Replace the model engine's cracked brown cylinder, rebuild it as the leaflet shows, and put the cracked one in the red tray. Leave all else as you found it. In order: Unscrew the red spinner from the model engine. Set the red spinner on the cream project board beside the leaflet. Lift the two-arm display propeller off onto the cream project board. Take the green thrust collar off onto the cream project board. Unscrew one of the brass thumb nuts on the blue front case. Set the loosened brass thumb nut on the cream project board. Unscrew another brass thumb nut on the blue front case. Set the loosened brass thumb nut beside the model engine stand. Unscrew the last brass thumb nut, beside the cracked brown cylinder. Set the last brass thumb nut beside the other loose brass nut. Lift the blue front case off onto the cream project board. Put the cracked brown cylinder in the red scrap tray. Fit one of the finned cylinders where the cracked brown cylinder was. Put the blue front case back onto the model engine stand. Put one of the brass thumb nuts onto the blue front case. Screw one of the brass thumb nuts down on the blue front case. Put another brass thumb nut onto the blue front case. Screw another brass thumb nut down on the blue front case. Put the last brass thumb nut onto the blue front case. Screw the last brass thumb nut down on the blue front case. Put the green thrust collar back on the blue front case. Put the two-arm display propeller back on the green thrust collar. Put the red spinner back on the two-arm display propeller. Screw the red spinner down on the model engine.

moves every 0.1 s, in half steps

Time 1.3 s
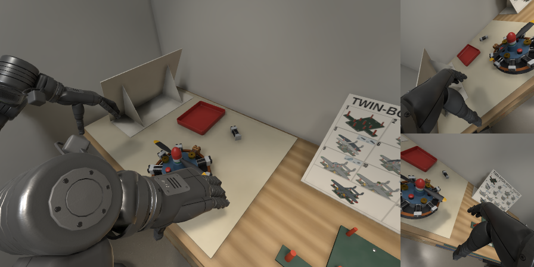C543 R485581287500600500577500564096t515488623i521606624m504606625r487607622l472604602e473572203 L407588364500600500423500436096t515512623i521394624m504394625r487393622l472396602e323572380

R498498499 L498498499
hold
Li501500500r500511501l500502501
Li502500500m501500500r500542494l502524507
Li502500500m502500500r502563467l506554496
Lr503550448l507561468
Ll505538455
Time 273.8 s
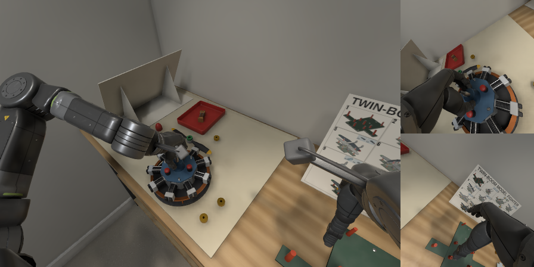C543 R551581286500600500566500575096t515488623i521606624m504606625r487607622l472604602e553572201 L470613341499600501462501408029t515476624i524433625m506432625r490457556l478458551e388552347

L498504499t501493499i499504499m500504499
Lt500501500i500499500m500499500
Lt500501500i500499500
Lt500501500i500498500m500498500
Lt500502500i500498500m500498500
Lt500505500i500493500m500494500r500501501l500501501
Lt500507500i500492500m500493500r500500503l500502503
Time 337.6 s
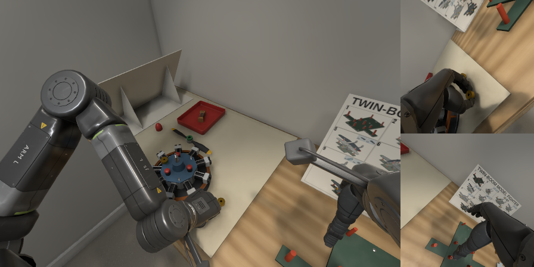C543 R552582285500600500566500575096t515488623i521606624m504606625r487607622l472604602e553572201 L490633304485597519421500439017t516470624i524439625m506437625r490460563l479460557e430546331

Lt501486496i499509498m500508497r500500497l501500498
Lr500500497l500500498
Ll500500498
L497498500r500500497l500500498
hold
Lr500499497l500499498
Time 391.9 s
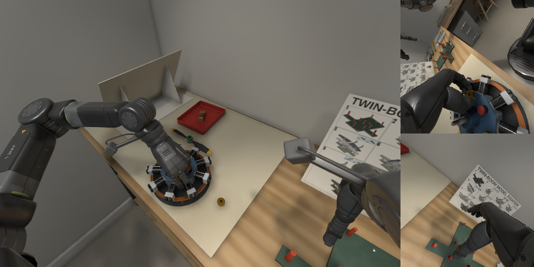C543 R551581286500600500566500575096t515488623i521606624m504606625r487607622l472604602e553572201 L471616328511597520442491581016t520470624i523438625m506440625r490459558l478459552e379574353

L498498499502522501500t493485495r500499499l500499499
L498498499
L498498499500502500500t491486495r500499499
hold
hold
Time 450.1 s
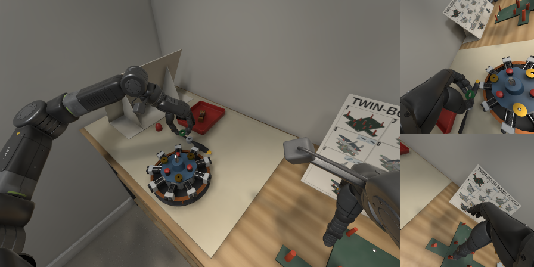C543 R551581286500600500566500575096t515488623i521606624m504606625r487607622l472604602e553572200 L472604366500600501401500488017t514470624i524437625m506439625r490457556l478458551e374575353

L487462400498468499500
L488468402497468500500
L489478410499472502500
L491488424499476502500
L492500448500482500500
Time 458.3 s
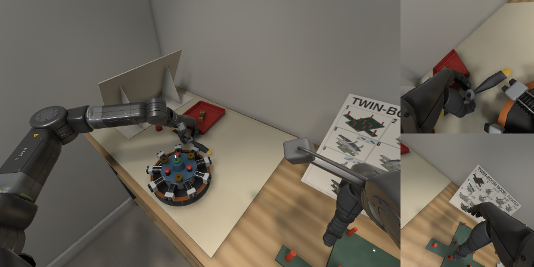C543 R551581286500600500566500575096t515488623i521606624m504606625r487607622l472604602e553572200 L475633388500600501432500427037t515479624i524427625m506427625r490460566l479461559e380581354

hold
hold
Lt500498501i500503500m500503500
Lt500496501i500505500m500505500
Lt500496500i500505500m500505500
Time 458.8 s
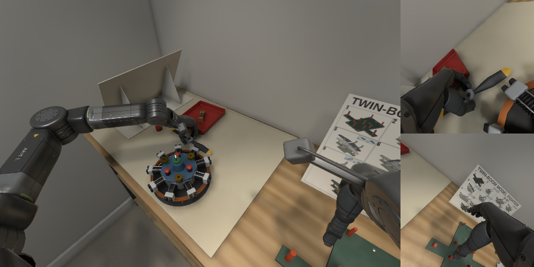C543 R551581286500600500566500575096t515488623i521606624m504606625r487607622l472604602e553572200 L475634388500600501432500427031t515477625i524431625m506430625r490460566l479461559e380581354

Lt500494500i500505500m500505500
Lt500494500i500505500m500505500
Li500505500m500505500
Lt500499500i500501500m500501500
Lt501493498i499503499m500502499
Lt501487496i499505498m500504497r500500497l500499498
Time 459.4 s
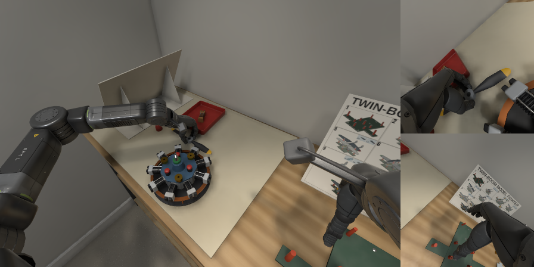C543 R551581286500600500566500575096t515488623i521606624m504606625r487607622l472604602e553572200 L475634388500600501432500427024t515473625i524434626m506434626r490460566l479461559e380581354

Lt502484495i499507498m500507497l501500497
Li499508498r500500497l501499497
Lt501486496r500500497l501499497
Lt501489497m500506498r500500497
Lt500491498i499507498m500505498r500500497l500500498
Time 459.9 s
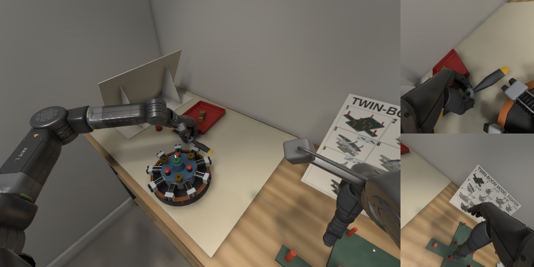C543 R551581286500600500566500575096t515488623i521606624m504606625r487607622l472604602e553572200 L475634388500600501432500427022t515471624i524434626m506435625r490460561l479460555e380581354

Lr500500497l500500498
Lm500505499l500500498
L500490497i499505499m500504499r500499498l500499498
L500478497
L498454493
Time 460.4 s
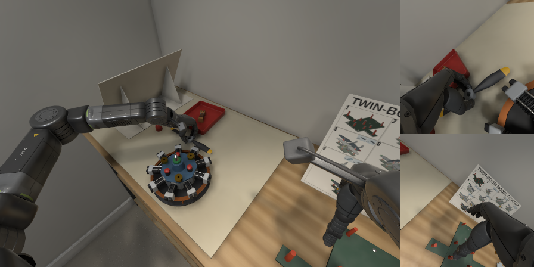C543 R551581286500600500566500575096t515488623i521606624m504606625r487607622l472604602e553572200 L475632388500600501432500427023t515472624i524434626m506435625r490459558l479459552e380581354

L497428485r499499499l500499499e495470496
L495408468e497460495
L493400444e493454492
L490404419r500498499
L488414399
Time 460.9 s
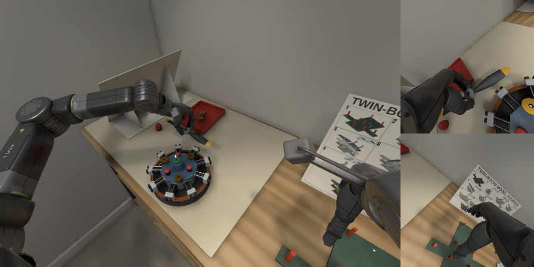C543 R551581286500600500566500575096t515488623i521606624m504606625r487607622l472604602e553572200 L474611377500600501432501427023t515472624i524434626m506435625r490458556l478458551e378571353

L487430388499498502500t501488497i499507498m500505498
L486442379t501486497m500506498
L486458382t501485496i499508498e505464491
L489472392
L491488414
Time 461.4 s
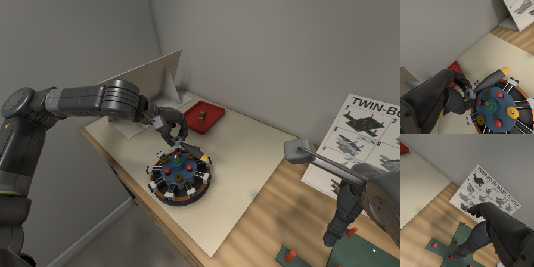C543 R551581285500600500566500575096t515488623i521606624m504606625r487607622l472604602e553572201 L470598349500600501433501426022t515472624i524435626m506435625r490457556l478458551e378563350

L493500444
L495506471
L497502488498500499500t501490497i499506498m500505498
hold
hold
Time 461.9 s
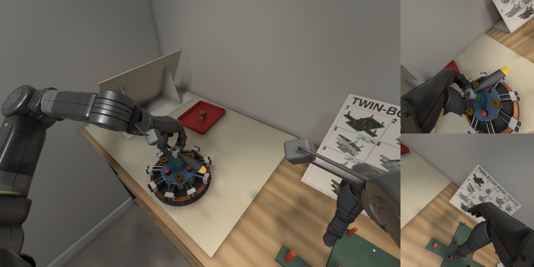C543 R551581286500600500566500575096t515488623i521606624m504606625r487607622l472604602e553572201 L470599341500600500433500426022t515472624i524435625m506435625r490457556l478458551e379561350

hold
L497508500500502500500
L497520500500504500500
L496528499500504500500
L496526499
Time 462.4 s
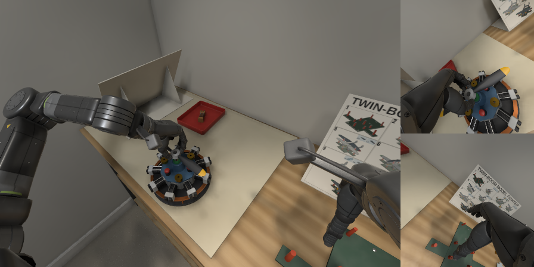C543 R551581286500600500566500575096t515488623i521606624m504606625r487607622l472604602e553572201 L469603341500600500431500427022t515472624i524435625m506435625r490457556l478458551e378564351

L497522500
L498516499
L500512497
L500510497
L498508499
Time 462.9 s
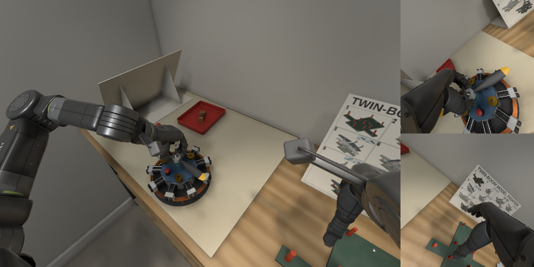C543 R551581286500600500566500575096t515488623i521606624m504606625r487607622l472604602e553572201 L469607341500600500431500427022t515472624i524435625m506435625r490457556l478458551e378566351

hold
L498498499
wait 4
L498500499
hold
hold
Lt501492498i500504499m500503499
Lt500497500i500501500m500501500
Lt500501500i500499500m500499500
Lt500501500i500499500m500499500
Lt500502500i500498500m500498500
Lt500502500i500497500m500497500
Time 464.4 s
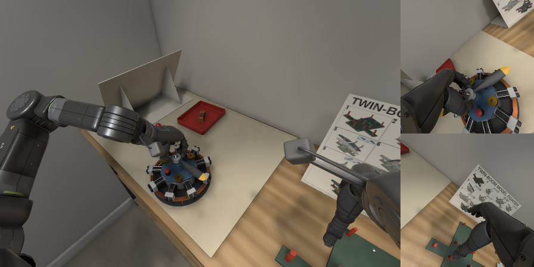C543 R551581286500600500566500575096t515488623i521606624m504606625r487607622l472604602e553572201 L469608341500600500431500427026t515475624i524433625m506434625r490457556l478458551e378566352

Lt500505500i500494500m500494500r500501501l500501501
Lm500494500r500500503l500500503
Lr500501504l500501504
Lr500503504l501503504
L497496500r500502505l501502505
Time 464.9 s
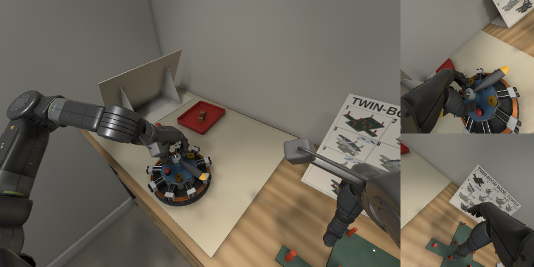C543 R551581286500600500566500575096t515488623i521606624m504606625r487607622l472604602e553572201 L469608341500600500431500427037t514479624i524427625m506427625r490459560l478460555e378566351

L498486499r500501505
L498472499
L498456499r500500502l500500502e501476493
L497450500t501502500i500497500m500498500l500500501
L492458514500494500500r500500501
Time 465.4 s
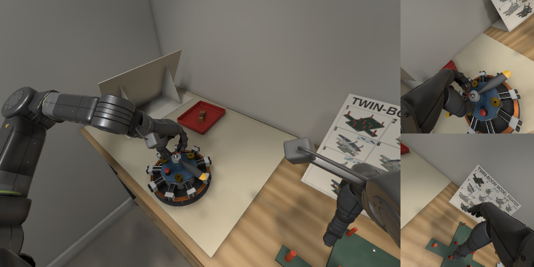C543 R551581286500600500566500575096t515488623i521606624m504606625r487607622l472604602e553572200 L469602341500600500431500427038t514479624i524427625m506427625r490460565l479461559e378562350

L484478530500486500500
L472496555500474500500t500501500
L463508573500464500500
L457518586500458500500
L455524592500456500500e473514499
